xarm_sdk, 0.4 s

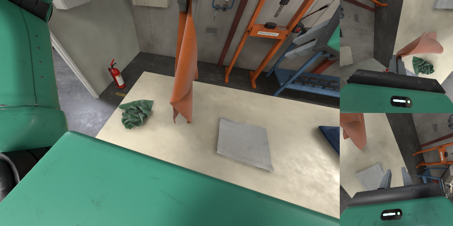R 517 -202 1350, 64 17 -75, 77 -23 60, 30. L 546 113 1410, 62 -1 -79, -79 -2 -62, 3. Base. Head 17 54. Camera 124 20 1491, 55 17 -82, 30 -95 0
right.set_servo_cartesian([516.9, -202.4, 1349.6, 141.5, -15.8, 85.7])
right.set_gripper_position(229)
left.set_servo_cartesian([545.9, 112.7, 1410.1, -142.0, -1.4, -89.5])
left.set_gripper_position(23)
base.move(0.0, 0.0, 0.0)
head.move(17.3, 54.5)

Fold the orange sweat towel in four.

right.set_servo_cartesian([529.3, -217.9, 1321.6, 143.3, -25.5, 83.3])
left.set_servo_cartesian([573.5, 107.0, 1418.7, -143.0, -4.4, -87.4])
left.set_gripper_position(26)
